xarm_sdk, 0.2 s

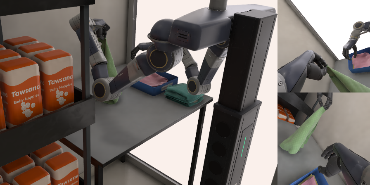R 560 -157 964, 30 27 -91, 68 61 40, 31, tips 14 24 125, 21 70 125, 4 70 125, -13 70 122, -27 72 109. L 590 67 1127, 25 -47 -85, -40 75 -53, 0, tips 16 -45 122, 21 -58 125, 4 -56 124, -13 -53 122, -28 -55 109. Base. Camera -556 1014 1560, 61 -66 -44, -71 -70 6
right.set_servo_cartesian([560.1, -156.7, 963.7, 156.1, 0.3, 131.9])
right.set_gripper_position(276)
right.move_thumb(14.4, 23.6, 124.6)
right.move_index(21.1, 69.9, 125.4)
right.move_middle(3.8, 69.5, 125.1)
right.move_ring(-12.7, 70.5, 121.6)
right.move_little(-27.4, 72.0, 109.5)
left.set_servo_cartesian([589.7, 66.9, 1127.1, -147.9, 0.1, -152.1])
left.set_gripper_position(0)
left.move_thumb(15.5, -44.7, 121.5)
left.move_index(20.8, -58.2, 124.9)
left.move_middle(3.6, -55.7, 123.6)
left.move_ring(-12.8, -53.4, 121.7)
left.move_little(-27.7, -55.1, 109.2)
base.move(0.0, 0.0, 0.0)

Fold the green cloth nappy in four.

right.set_servo_cartesian([559.9, -156.8, 963.8, 156.1, 0.3, 131.9])
right.move_thumb(14.5, 23.4, 124.7)
right.move_index(21.1, 69.5, 125.4)
right.move_middle(3.8, 69.6, 125.0)
right.move_ring(-12.6, 70.9, 121.6)
right.move_little(-27.4, 72.1, 109.5)
left.set_servo_cartesian([588.4, 86.2, 1105.2, -149.5, 0.0, -151.1])
left.move_thumb(17.3, -56.0, 116.6)
left.move_index(20.2, -48.8, 121.6)
left.move_middle(3.8, -53.4, 122.6)
left.move_little(-27.6, -55.1, 109.2)
